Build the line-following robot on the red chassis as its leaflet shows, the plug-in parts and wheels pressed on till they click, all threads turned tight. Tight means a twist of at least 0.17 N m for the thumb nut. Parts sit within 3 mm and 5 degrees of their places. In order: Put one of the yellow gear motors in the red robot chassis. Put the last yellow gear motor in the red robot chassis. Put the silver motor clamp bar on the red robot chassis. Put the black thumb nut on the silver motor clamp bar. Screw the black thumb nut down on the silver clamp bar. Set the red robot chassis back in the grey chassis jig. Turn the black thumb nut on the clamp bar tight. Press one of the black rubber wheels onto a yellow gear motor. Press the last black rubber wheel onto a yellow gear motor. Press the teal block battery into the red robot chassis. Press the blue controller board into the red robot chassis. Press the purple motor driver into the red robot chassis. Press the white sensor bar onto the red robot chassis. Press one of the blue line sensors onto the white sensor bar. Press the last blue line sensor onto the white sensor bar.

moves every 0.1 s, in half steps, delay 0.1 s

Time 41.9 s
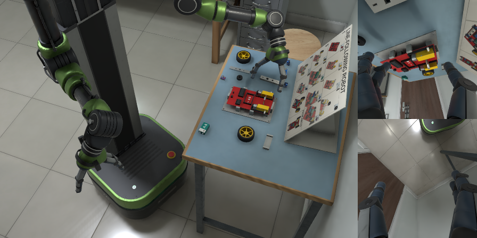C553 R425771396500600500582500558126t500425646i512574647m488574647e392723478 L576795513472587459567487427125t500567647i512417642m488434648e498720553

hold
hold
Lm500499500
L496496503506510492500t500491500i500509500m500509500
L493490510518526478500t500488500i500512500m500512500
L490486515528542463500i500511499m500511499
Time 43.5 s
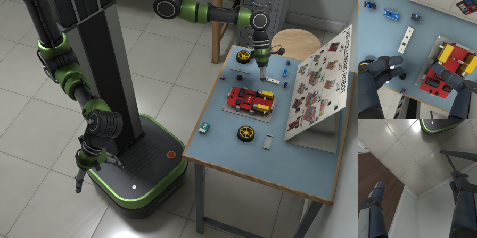C553 R425771396500600500582500558126t500425646i512574647m488574647e392723478 L572791522520598509488512401050t500536635i512468633m488469632e480723552

L485498524531568466500t500491498i500506499m500506499
L485500524529570470500i500504500
L485500524530570473500t500498499i500502499m500502499
L485502524530572473500t500496498i500505499m500505499
L485502524531572475500t500500501i500501500m500500501
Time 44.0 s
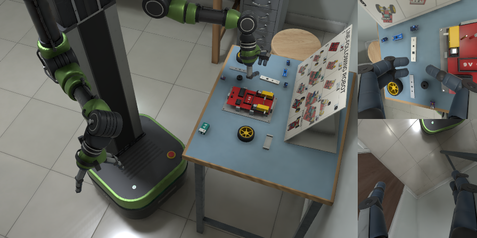C553 R425771396500600500582500558126t500425646i512574647m488574647e392723478 L570791527548587512448539424029t500524629i512477631m488478630e470723555

L487502525530572477500t500500501m500499501
L487502525531574480500
L489502521526562484500i500499500m500499500
L491500513516538490500
hold
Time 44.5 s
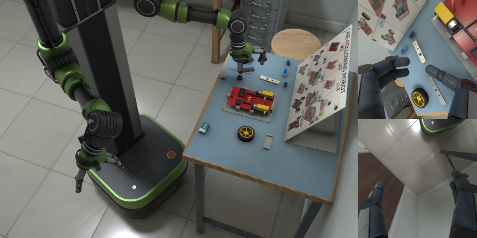C553 R425771396500600500582500558126t500425646i512574647m488574647e392723478 L568792531565576500428561468028t500523629i512479631m488478631e462723556

hold
hold
hold
L495500509509524496500
L491502518520548492500
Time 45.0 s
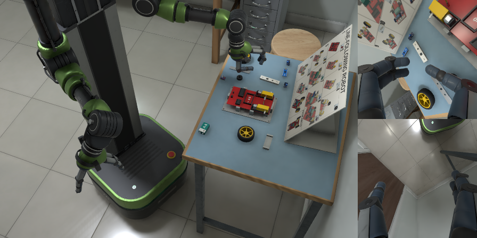C553 R425771396500600500582500558126t500425646i512574647m488574647e392723478 L568792532566575497427563476028t500523629i512478631m488478631e461723557

L490504524528568490500
L489504526531574491500
L489504526533574492500
L489504526532574494500
L489504526533574497500
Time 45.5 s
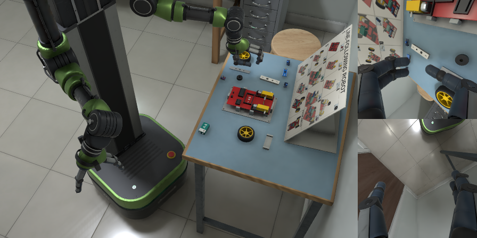C553 R425771396500600500582500558126t500425646i512574647m488574647e392723478 L566792536565573480431568524028t500523629i512478631m488478631e458722556

L490504524534574499500
L490504524537574503500
L492506525537574503500
L492508525538572506500
L492508525538572508500
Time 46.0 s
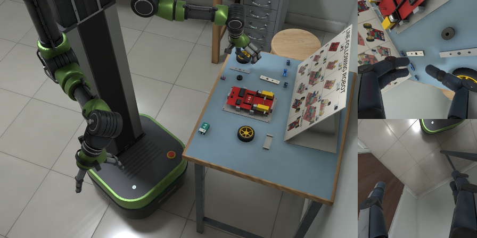C553 R425771396500600500582500558126t500425646i512574647m488574647e392723478 L564794541550581468457555571028t500523629i512478631m488478631e459723556

L493508523541570512500
L491510522542570515500
L491512522541568517500
L492516520542568519500
L493520519543566522500
